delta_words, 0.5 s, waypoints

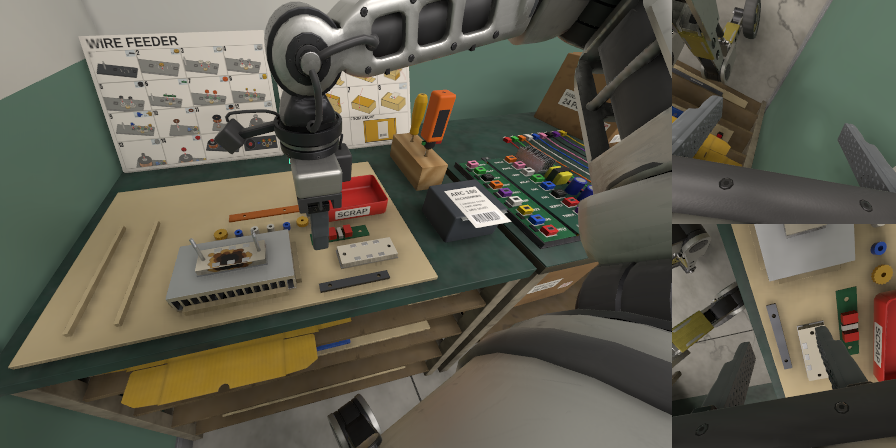R -29 254 257, 0 100 0, -22 0 97, 58. L -313 163 -289, 0 100 0, -86 0 -51, 110. Base. Head -30 45. Camera 408, 0 70 71, 100 0 0

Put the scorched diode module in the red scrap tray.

R left 140 down 5 away 11 tipaway 0 L right 0 B500500500
